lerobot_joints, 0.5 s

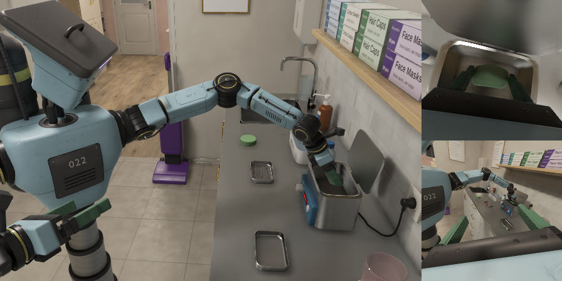R joints 50 24 -14 103 -57 84 -60, 388 -82 370, -27 96 -7, 87 28 41, 110. L joints -44 111 21 69 90 -46 45, 484 709 150, 40 39 -83, 71 -71 1, 76. Torso joints 338. Camera 934 -233 778, -67 58 -46, 65 76 0
{"right_j1.pos": 50.5, "right_j2.pos": 24.2, "right_j3.pos": -14.3, "right_j4.pos": 103.3, "right_j5.pos": -57.3, "right_j6.pos": 84.0, "right_j7.pos": -60.0, "right_grip.pos": 100, "left_j1.pos": -43.8, "left_j2.pos": 110.8, "left_j3.pos": 20.9, "left_j4.pos": 69.1, "left_j5.pos": 89.8, "left_j6.pos": -45.9, "left_j7.pos": 44.8, "left_grip.pos": 69, "t1.pos": 338.1}

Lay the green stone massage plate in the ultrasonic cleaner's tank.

{"right_j1.pos": 50.4, "right_j2.pos": 24.2, "right_j3.pos": -14.3, "right_j4.pos": 103.3, "right_j5.pos": -57.3, "right_j6.pos": 84.0, "right_j7.pos": -60.1, "right_grip.pos": 100, "left_j1.pos": -57.2, "left_j2.pos": 113.1, "left_j3.pos": 22.9, "left_j4.pos": 64.4, "left_j5.pos": 93.5, "left_j6.pos": -36.3, "left_j7.pos": 45.6, "left_grip.pos": 60, "t1.pos": 338.1}
